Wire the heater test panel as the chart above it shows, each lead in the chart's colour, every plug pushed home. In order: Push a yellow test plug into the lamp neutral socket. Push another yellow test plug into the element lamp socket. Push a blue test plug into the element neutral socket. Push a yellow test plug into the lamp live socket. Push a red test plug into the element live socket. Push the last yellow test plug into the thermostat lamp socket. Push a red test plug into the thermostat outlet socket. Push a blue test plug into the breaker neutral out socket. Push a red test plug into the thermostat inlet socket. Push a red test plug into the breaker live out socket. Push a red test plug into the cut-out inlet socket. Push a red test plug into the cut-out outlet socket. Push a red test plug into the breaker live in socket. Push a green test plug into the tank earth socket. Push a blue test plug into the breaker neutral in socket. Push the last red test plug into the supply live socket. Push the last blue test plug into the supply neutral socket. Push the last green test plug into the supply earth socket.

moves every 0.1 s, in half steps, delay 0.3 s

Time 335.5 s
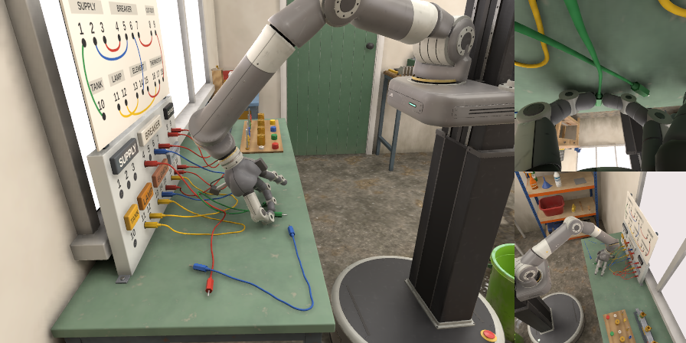C524 R505614442553585499514493599007t500482657i530625656m500512661r470625657e540487448

Rt500516490i500493506m500474480r500493506
Rt500518489i500493506m500472478r500492506
Rt500520488i500493506m500470477r500492506
Ri500493506r500492506
Ri500492506m500469477r500492505
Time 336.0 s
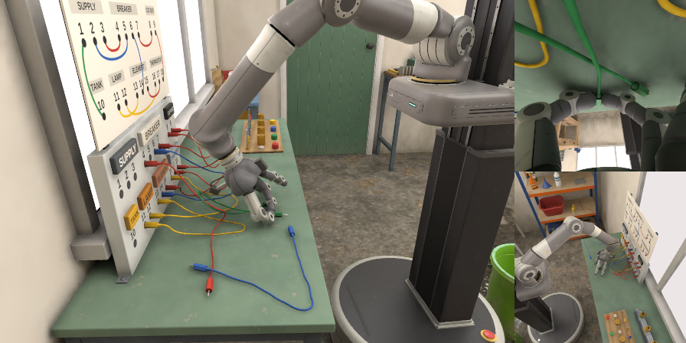C524 R505614442553585499514492599006t500482658i530624658m500512661r470619661e540487448

Rr500492505
Ri500492506r500492505
Rr500492505
R502500500i500492506r500492505
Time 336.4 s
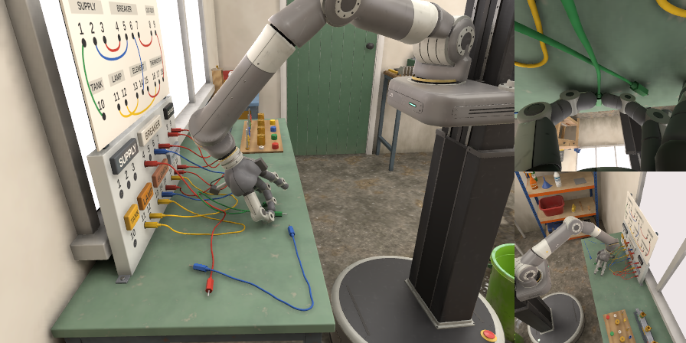C524 R505614442553585500514492599006t500483658i530622659m500512661r470610668e540487448

R502492500r500492504
R506476498
R510458498i500492506
R514440501t500518488i500492505m500471478r500497501
